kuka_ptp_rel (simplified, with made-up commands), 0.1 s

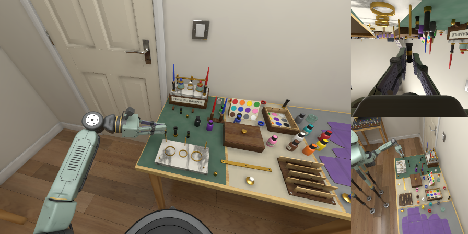R joints -83 60 74 109 47 79 62, 641 7 121, 4 -96 -26, 100 4 0, 13. Torso joints 572. Base. Camera 239 -9 547, 73 -8 -68, -11 -99 0

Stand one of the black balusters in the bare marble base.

PTP_REL {A1 -0.11, A2 -0.21, A3 0.24, A4 0.02, A5 0.60, A6 0.07, A7 0.66}
GRIP(0.3)
